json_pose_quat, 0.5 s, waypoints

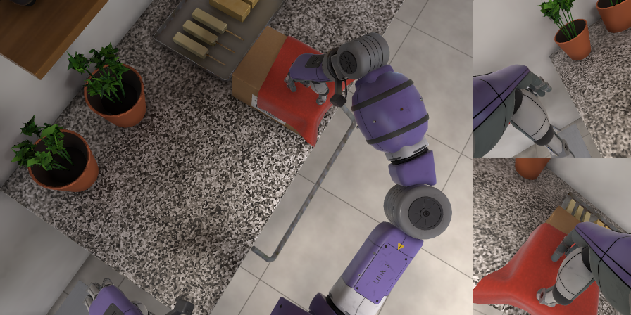R 355 -642 141, -17 0 -98, 98 0 -17, 34, tips 15 14 124, 15 81 125, 6 44 74, -10 40 66. L 414 -74 195, 0 0 -100, -100 0 0, 96, tips 15 12 123, 21 -106 124, 4 -106 125, -13 -107 122. Camera 264 -212 1023, 15 -24 -96, -84 -54 0
{"right": {"position": [0.355, -0.642, 0.141], "rotation": [0.061, -0.705, -0.704, 0.062], "gripper": 0.034, "thumb": [0.015, 0.014, 0.124], "index": [0.015, 0.081, 0.125], "middle": [0.006, 0.044, 0.074], "ring": [-0.010, 0.040, 0.066]}, "left": {"position": [0.414, -0.074, 0.195], "rotation": [0.001, 0.708, -0.707, 0.000], "gripper": 0.096, "thumb": [0.015, 0.012, 0.123], "index": [0.021, -0.106, 0.124], "middle": [0.004, -0.106, 0.125], "ring": [-0.013, -0.107, 0.122]}}

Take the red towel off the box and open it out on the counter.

{"right": {"position": [0.371, -0.642, 0.140], "gripper": 0.033, "index": [0.015, 0.080, 0.125], "middle": [0.006, 0.043, 0.074], "ring": [-0.010, 0.041, 0.066]}}
